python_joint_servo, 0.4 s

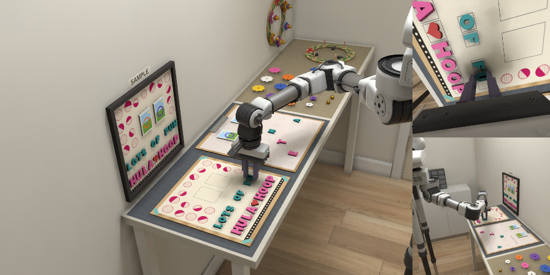R joints 52 78 -97 122 -104 90 -20, 637 70 19, 0 0 -100, 100 1 0, 23. Torso joints 654. Base. Camera 135 1134 929, 44 -72 -54, -87 -48 -7
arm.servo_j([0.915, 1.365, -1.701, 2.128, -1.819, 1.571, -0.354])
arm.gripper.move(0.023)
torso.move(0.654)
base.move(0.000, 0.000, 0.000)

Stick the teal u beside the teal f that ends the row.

arm.servo_j([0.915, 1.350, -1.707, 2.122, -1.834, 1.574, -0.358])
arm.gripper.move(0.017)
torso.move(0.653)
